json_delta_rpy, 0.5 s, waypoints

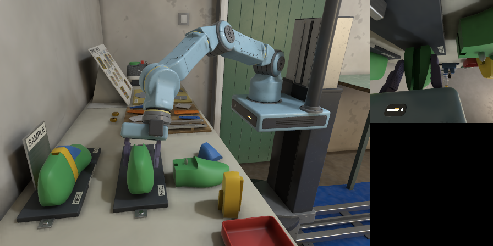R 613 557 875, 13 49 -86, -99 7 -11, 55. Camera 622 1050 1162, -15 -92 -36, -99 16 1

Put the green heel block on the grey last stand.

{"arm": {"position": {"x": 0.0, "y": 0.0, "z": -8.7}, "rotation": {"roll": 0.2, "pitch": -0.1, "yaw": 0.0}, "grip": 0.63}}
